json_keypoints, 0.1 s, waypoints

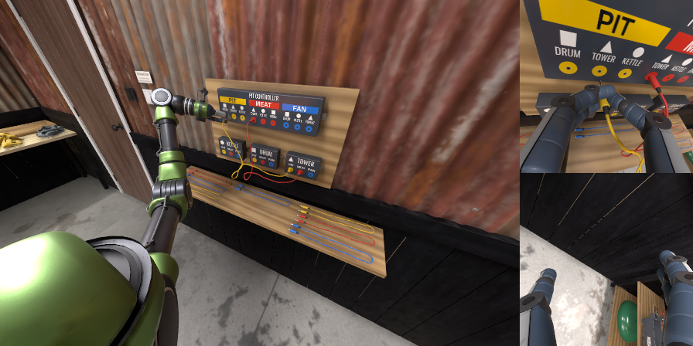R 383 -244 738, 85 -24 -47, 23 -63 74, 126, tips 0 -75 146, 12 74 147, -12 74 147. L 714 519 1285, 84 -29 -45, -21 -95 22, 0, tips 0 9 144, 12 2 142, -12 -11 147. Base. Head 27 34. Camera 111 43 1515, 73 38 -57, 46 -89 0
{"right": {"points": [281.1, -214.4, 793.8, 366.3, -197.7, 683.4, 399.7, -289.8, 791.7], "thumb": [0.0, -74.9, 145.6], "index": [11.5, 73.7, 146.7], "middle": [-11.5, 73.7, 146.7]}, "left": {"points": [612.4, 553.5, 1339.2, 711.4, 509.1, 1287.1, 715.7, 528.1, 1282.8], "thumb": [0.0, 8.9, 144.5], "index": [11.5, 2.1, 142.3], "middle": [-11.5, -11.0, 147.4]}, "base": [0.0, 0.0, 0.000], "head": [0.478, 0.600]}

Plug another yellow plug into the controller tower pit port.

{"right": {"points": [281.1, -215.5, 794.5, 366.1, -198.1, 684.0, 399.9, -290.4, 792.1], "thumb": [0.0, -74.8, 145.6], "index": [11.5, 73.6, 146.8], "middle": [-11.5, 73.6, 146.8]}, "left": {"points": [621.6, 556.0, 1339.7, 720.2, 509.4, 1288.7, 724.9, 528.4, 1284.2], "thumb": [0.0, -11.0, 134.5], "index": [11.5, 10.4, 137.6], "middle": [-11.5, 16.9, 131.5]}, "base": [0.3, 0.0, 0.000], "head": [0.479, 0.603]}
